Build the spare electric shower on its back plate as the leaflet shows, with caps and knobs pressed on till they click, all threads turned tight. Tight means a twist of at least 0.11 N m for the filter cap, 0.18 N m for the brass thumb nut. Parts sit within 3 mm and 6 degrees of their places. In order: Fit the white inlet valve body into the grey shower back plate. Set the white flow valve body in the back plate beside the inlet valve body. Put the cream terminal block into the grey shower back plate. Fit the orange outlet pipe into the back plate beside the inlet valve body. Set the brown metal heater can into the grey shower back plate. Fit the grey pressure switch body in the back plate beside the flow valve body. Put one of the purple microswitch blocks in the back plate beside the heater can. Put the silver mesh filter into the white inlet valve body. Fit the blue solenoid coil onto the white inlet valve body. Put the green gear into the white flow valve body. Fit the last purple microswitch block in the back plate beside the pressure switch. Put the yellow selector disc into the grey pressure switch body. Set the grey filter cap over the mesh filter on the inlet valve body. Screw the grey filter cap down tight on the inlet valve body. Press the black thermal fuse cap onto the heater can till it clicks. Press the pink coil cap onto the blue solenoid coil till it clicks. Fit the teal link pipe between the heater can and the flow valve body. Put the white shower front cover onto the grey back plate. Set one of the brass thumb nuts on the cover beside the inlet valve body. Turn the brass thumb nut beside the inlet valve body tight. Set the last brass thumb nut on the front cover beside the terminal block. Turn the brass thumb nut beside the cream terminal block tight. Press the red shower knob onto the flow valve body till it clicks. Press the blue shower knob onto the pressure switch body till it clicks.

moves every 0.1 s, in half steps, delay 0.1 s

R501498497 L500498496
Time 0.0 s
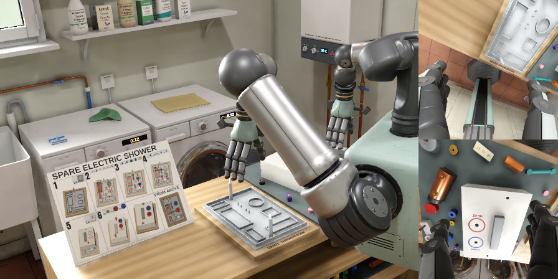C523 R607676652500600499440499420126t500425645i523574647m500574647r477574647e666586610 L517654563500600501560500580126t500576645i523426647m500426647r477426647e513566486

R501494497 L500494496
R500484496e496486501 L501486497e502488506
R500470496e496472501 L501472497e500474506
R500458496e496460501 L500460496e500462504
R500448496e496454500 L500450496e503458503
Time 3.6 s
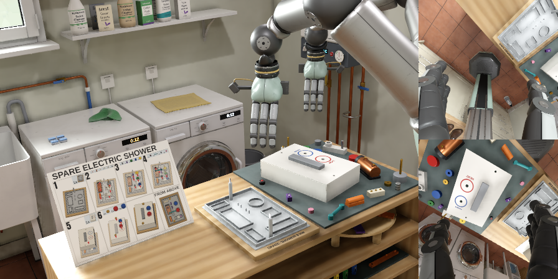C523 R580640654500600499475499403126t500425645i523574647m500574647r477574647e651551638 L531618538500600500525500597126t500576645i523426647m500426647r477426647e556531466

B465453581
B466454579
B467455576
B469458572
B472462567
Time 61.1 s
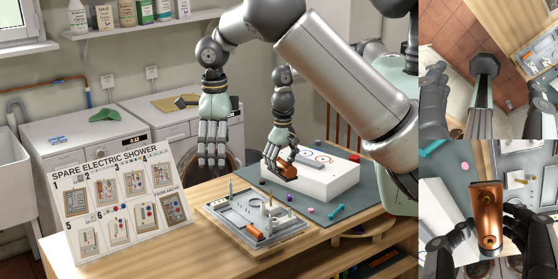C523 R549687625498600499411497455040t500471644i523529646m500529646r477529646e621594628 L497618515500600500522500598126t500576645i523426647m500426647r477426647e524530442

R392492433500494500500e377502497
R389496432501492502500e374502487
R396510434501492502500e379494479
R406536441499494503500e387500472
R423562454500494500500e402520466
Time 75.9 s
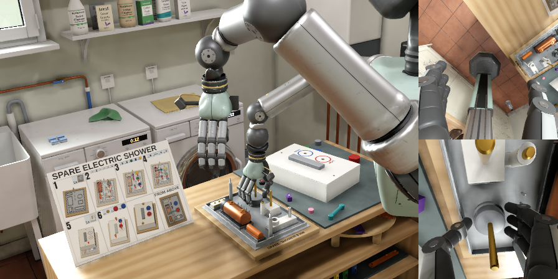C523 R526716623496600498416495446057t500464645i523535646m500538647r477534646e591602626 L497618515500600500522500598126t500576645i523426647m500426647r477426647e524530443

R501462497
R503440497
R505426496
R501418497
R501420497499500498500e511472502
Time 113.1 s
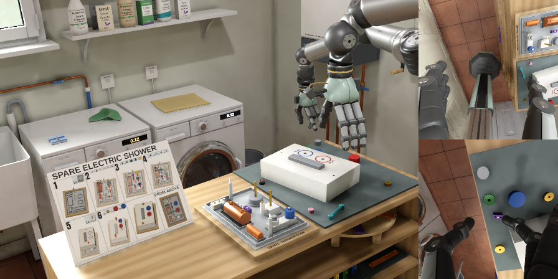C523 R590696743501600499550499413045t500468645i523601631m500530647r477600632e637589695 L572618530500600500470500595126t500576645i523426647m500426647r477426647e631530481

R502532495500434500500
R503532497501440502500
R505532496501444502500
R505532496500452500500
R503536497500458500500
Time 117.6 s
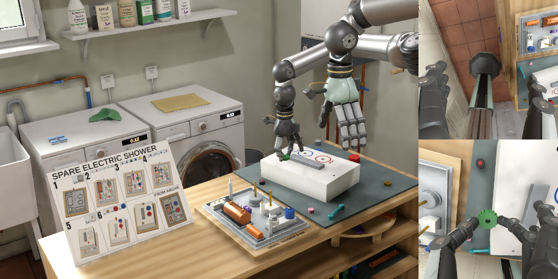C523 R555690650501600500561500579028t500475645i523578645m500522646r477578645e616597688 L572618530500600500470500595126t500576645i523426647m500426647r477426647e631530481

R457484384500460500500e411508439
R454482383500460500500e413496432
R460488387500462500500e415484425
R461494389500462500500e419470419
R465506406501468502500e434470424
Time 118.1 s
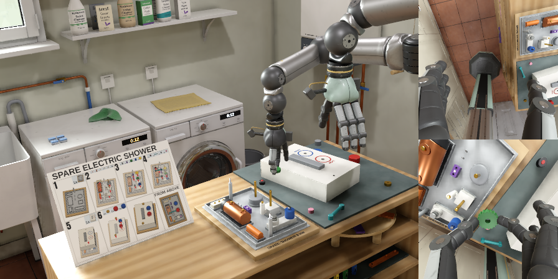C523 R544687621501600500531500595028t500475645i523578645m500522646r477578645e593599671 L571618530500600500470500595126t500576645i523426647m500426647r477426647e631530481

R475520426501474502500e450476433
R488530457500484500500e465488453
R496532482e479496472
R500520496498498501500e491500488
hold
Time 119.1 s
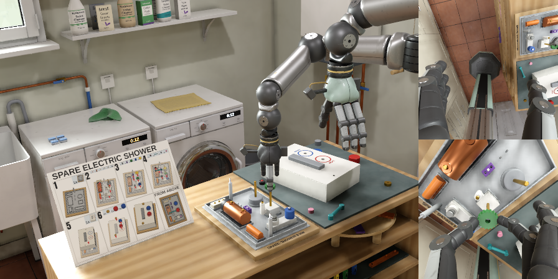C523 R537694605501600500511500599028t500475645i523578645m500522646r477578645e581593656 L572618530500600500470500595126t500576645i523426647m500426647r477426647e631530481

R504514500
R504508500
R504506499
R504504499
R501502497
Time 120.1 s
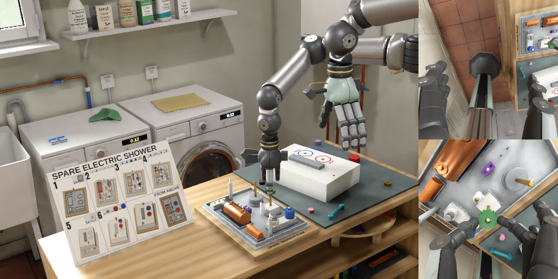C523 R537698605500600498514502599028t500475645i523578645m500522646r477578645e581595657 L572618530500600500470500595126t500576645i523426647m500426647r477426647e631530481

R504532500
R502544499
R504544499
R501532497
R504522499
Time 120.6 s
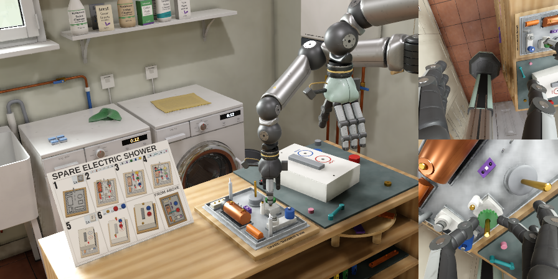C523 R537708605500600498514502599028t500475645i523578645m500522646r477578645e581599655 L571618530500600500470500595126t500576645i523426647m500426647r477426647e631530481

R504514499t500506498m500493498
R504506499t500502500m500498500
R502500499t500499500m500501500
R502498499
Rt500499500
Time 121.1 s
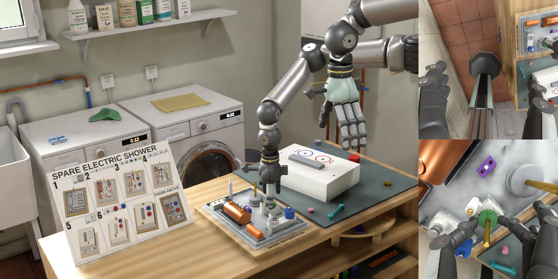C523 R537711605500600498514502599031t500475645i523578645m500523647r477578645e581601655 L572618530500600500470500595126t500576645i523426647m500426647r477426647e631530481

Rt500499500m500501500
Rt500497500m500503500
Rt500493500i500508496m500507500r500508496
Rt500494500i500514493r500514492
Rt500496500i500514492m500504500r500519488
Ri500513491r500516489
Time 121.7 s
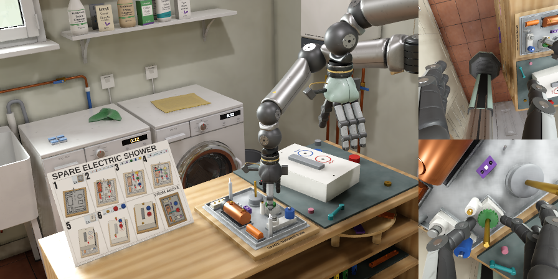C523 R537711605500600498514502599039t500470645i523581643m500527647r477581644e581601655 L572618530500600500470500595126t500576645i523426647m500426647r477426647e631530481

Ri500512491r500512491
R504494499
R502472499i500506495r500504497
R503446503
R508418516500504500500i500502498r500501499
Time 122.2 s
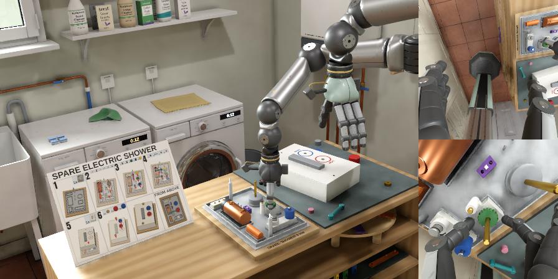C523 R538710605500600498514502599044t500468645i523600631m500530647r477601631e581600655 L572618530500600500470500595126t500576645i523426647m500426647r477426647e631530481

R518406536499508498500t500502500m500498500
R528420571497516497500t500506500m500495500
R538450601496524495500m500495500
R543480616496530495500t500506500m500495500
R545500620496530495500t500506500m500495500
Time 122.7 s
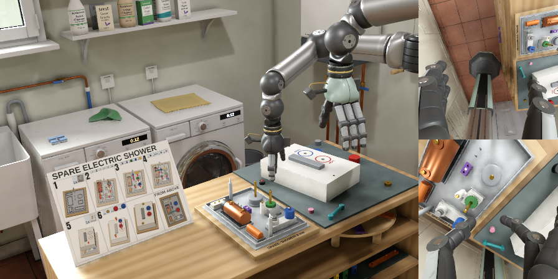C523 R542689620501600496526504597037t500472645i523602629m500526647r477602629e592593670 L572618530500600500470500595126t500576645i523426647m500426647r477426647e631530481

R544510618496528495500t500504499i500499501m500495499r500499501
R545512620497530493500t500502500i500501500m500499500r500501500
R545512620497530493500t500502499m500497499
R545512620498530494500t500505499i500497503m500493498r500497502
R545512620498530494500t500501500i500499501m500498500r500499500
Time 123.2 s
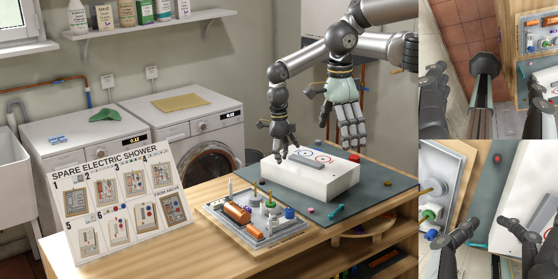C523 R553691653505600491552505585027t500477645i523603629m500522646r477603629e614594687 L572618530500600500470500595126t500576645i523426647m500426647r477426647e631530481

R545510620498528494500t500504499i500497502m500495499r500499500
R543510621498528494500t500499500i500501499m500503501
R543512621498530494500m500503501r500502498
R543512616499528492500t500498501r500502498
R544510618499528492500
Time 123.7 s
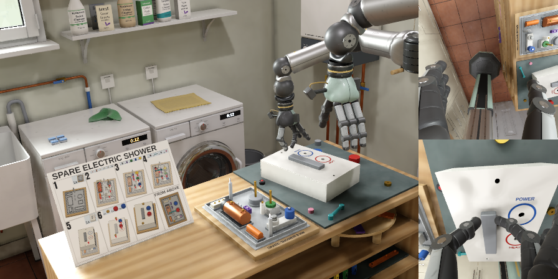C523 R563695683507599487572504569021t500479644i523601630m500518646r477597634e627595693 L572618530499600500470500595126t500576645i523426647m500426647r477426647e631530481

R542510619500528494500r500504497
R544512618500528494500
R542520612499528492500
R537528606499526492500r500504496e418532462
R528538586502520495500r500504496e422546456
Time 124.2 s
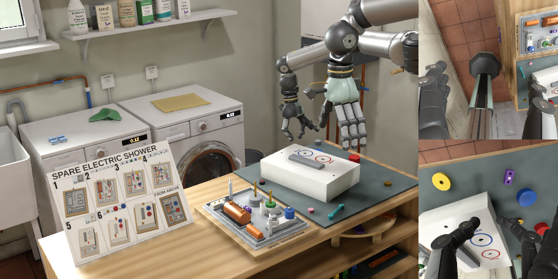C523 R575699716510598482588500547025t500477645i523602629m500521647r477598633e622597691 L572618530499600500470500595126t500576645i523426647m500426647r477426647e631530481

R522540582506518498500e435562456
R517544545503510497500e464562466
R511548513e487550481
R505528502e497528491
Re498516494
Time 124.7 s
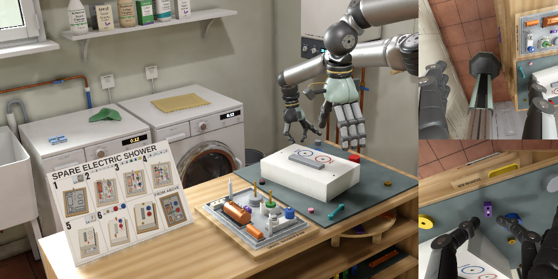C523 R580712734512597481594495534026t500477645i523602629m500521647r477599633e609610682 L571618530500600500470500595126t500576645i523426647m500426647r477426647e631530481

hold
hold
hold
hold
R505498496
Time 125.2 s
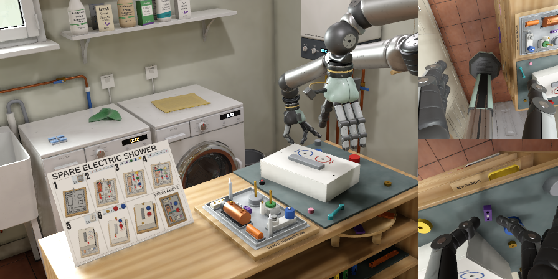C523 R580714734512597481594495534026t500477645i523602629m500521647r477599633e609611682 L572618530500600500470500595126t500576645i523426647m500426647r477426647e631530481

hold
R505496496
hold
hold
R502516495
R502534495501502502500
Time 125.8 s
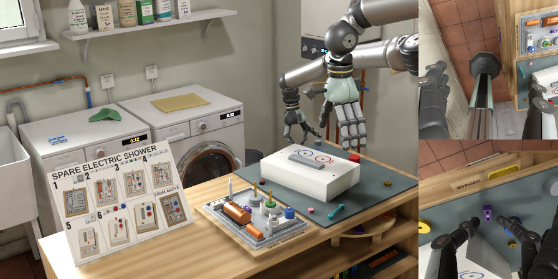C523 R580714734512598481594495534026t500477645i523602629m500521647r477599633e610611682 L572618530500600500470500595126t500576645i523426647m500426647r477426647e631530481

R505534496
R506520498t500502500m500498500
R503508497500500500500t500506500m500495500
Rt500509500m500492500
Rt500505500m500495500
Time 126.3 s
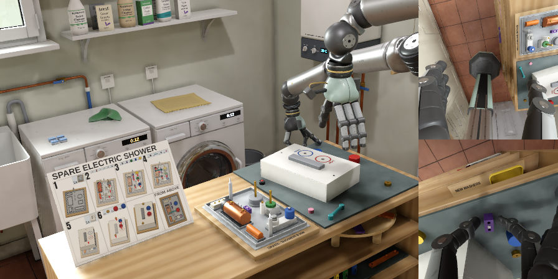C523 R580721734511598481594495533023t500479645i523602629m500519647r477599633e610617681 L572618530500600500470500595126t500576645i523426647m500426647r477426647e631530481

Rt500506500m500495500
Rt500502499m500498499
Rt500505498i500498502m500493497r500502498
Rt500506497i500494505m500489495r500498501
R505492496m500490496r500495504
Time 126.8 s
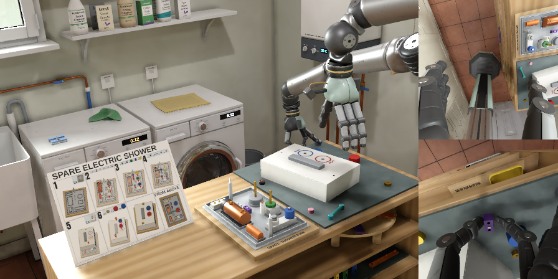C523 R580721734512598481594495533013t500484645i523602629m500515647r477598633e610617680 L572618530500600500470500595126t500576645i523426647m500426647r477426647e631530481

R505472496t500506498i500494505m500490497r500495504
R502446495i500494505r500496503
R496418484i500494505e492454507
R489404470i500493505r500498501e495448508
R473410440497498499500
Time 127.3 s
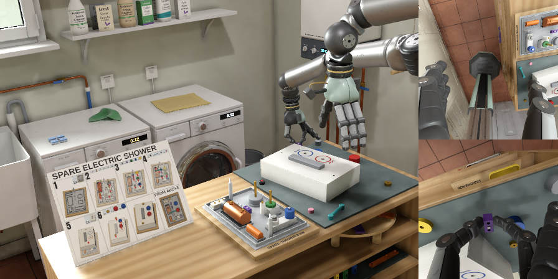C523 R580714734511598481594495533011t500485645i523595636m500514647r477591638e610609683 L572618530500600500470500595126t500576645i523426647m500426647r477426647e631530481

R460430415497494499500
R447458398499492498500i500498501r500496502
R438482391500494500500i500498501r500495503
R433498388500494500500i500497502r500495503
R433504388500494500500i500496502r500495503
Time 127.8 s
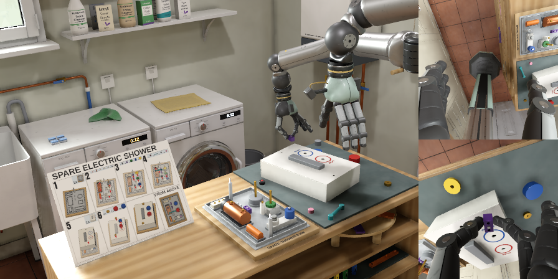C523 R568696714512598482593495537011t500485645i523588640m500514647r477588640e616597688 L572618530500600500470500595126t500576645i523426647m500426647r477426647e631530481

R434504390500494500500
R434504392498494501500
R435502390498494501500i500498501m500490496r500499500e439498461
R439502393500494500500i500497501
R434502390501492502500
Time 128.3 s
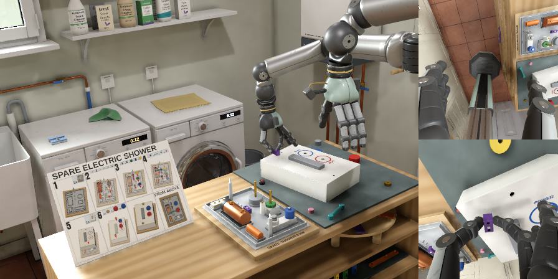C523 R548698682514598483590495543011t500485645i523583643m500514647r477582644e605597681 L571618530500600500470500595126t500576645i523426647m500426647r477426647e631530481

R435504394500494500500i500497501r500498501
R434504392498494501500i500497501r500497501
R434504392498494501500
R434502390501494502500
R436504391501494502500
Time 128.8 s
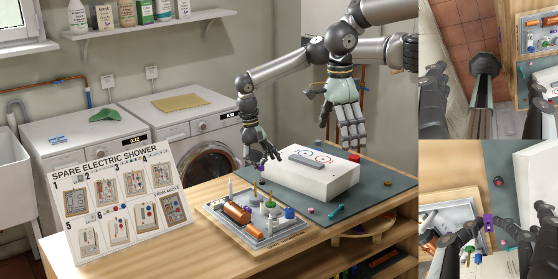C523 R529699653515597483587495548011t500485645i523579645m500514646r477579645e587599664 L571618530500600500470500595126t500576645i523426647m500426647r477426647e631530481

R439510393500492500500
R442518400500494500500e439532352
R452530416501496502500e456546348
R464540437501496502500e476560360
R482540464e493556407
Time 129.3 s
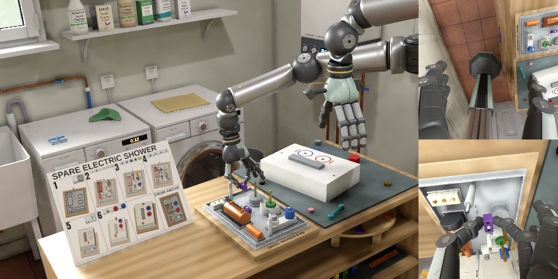C523 R514704627516597484585495553011t500485645i523578645m500514646r477578645e571606631 L572618530500600500470500595126t500576645i523426647m500426647r477426647e631530481

R495534487
R504520499
hold
R506496500501500502500
hold
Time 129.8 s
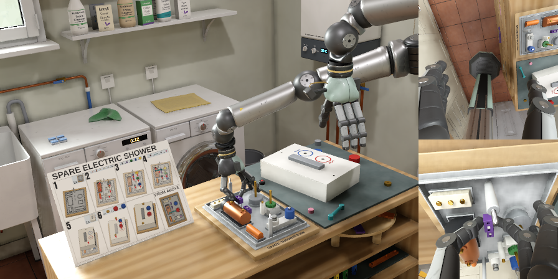C523 R509713621516597484584495554011t500485645i523578645m500514646r477578645e571615618 L572618530499600500470500595126t500576645i523426647m500426647r477426647e631530482

hold
hold
hold
R509496501
R511496502
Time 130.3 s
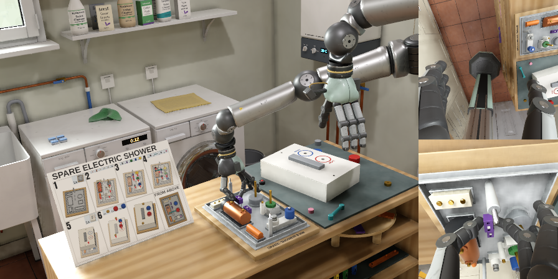C523 R509713621516597484584495554011t500485645i523578645m500514646r477578645e571615618 L572618530500600500470500595126t500576645i523426647m500426647r477426647e631530481

hold
hold
hold
R507502497498502501500
R507508497498504501500
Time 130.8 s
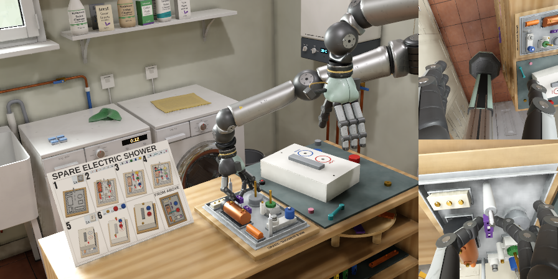C523 R510713621516597484584495554011t500485645i523578645m500514646r477578645e571614619 L572618530500600500470500595126t500576645i523426647m500426647r477426647e631530481

R508510499498502501500
R506506500
R506504498
R507504497
hold
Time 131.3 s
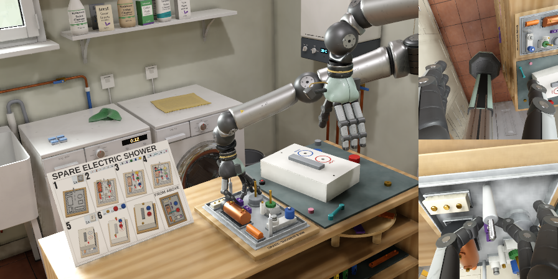C523 R510716621516597483585496553011t500484645i523578645m500514646r477579644e572616619 L572618530500600500470500595126t500576645i523426647m500426647r477426647e631530481

hold
hold
R502506499
R502512499498500501500t500505498m500493497
Rt500502499m500498499r500498501
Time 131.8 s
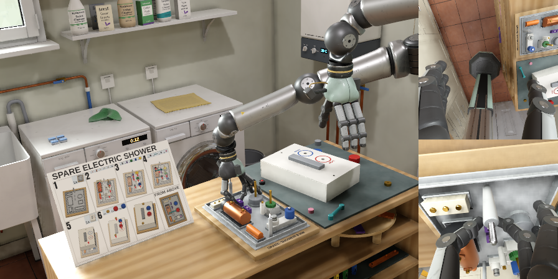C523 R510717621516597483585495553011t500484645i523578645m500514646r477583643e572617618 L572618530500600500470500595126t500576645i523426647m500426647r477426647e631530482

Rt500499500m500501500
hold
Rt500499500
Rt500499500m500501500r500496502
Rt500496500m500503500
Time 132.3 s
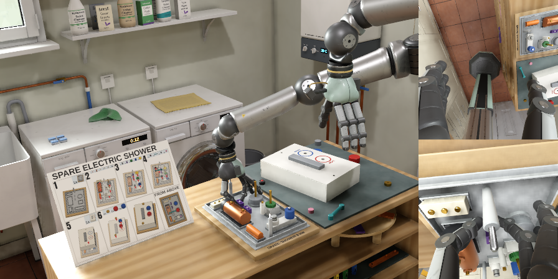C523 R510717621517597482585494553015t500483645i523578645m500515647r477584642e572618618 L572618530500600500470500595126t500576645i523426647m500426647r477426647e631530482

Rt500494500i500508496m500505500r500502499
R504502499t500495500i500514492r500508495
Rt500497500i500514492r500513492
R504496499i500513491r500515489
R504474500i500510493r500511492
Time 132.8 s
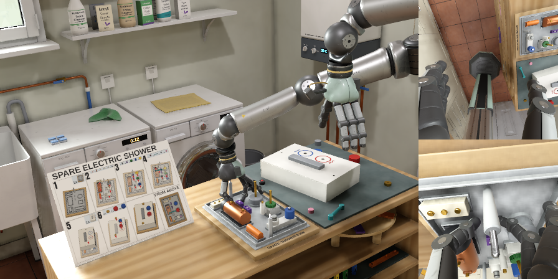C523 R510718621517597482585495553024t500478645i523589639m500520647r477591638e572619618 L572618530500600500470500595126t500576645i523426647m500426647r477426647e631530482

R507450502i500508494
R512424510e490450525
R520410525t500499500i500504497m500501500e497426565
R534418551503500501500t500495500i500503497m500505500
R545428581506500504500t500492500m500508500
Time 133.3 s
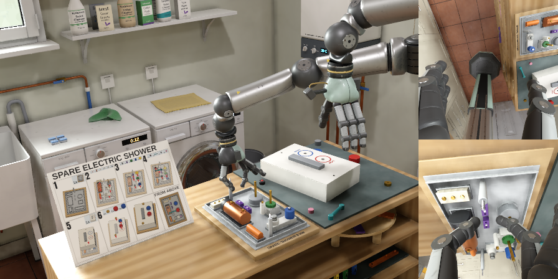C523 R510704624516597482585496553025t500478645i523600631m500521647r477602629e571607627 L572618530500600500470500595126t500576645i523426647m500426647r477426647e631530481

R553456598506500504500t500489500m500511500e541452617
R556476605506498504500t500491500i500501500m500509500
R554492604505498502500i500500501
R549496603506500504500i500500501
R549496603506500504500
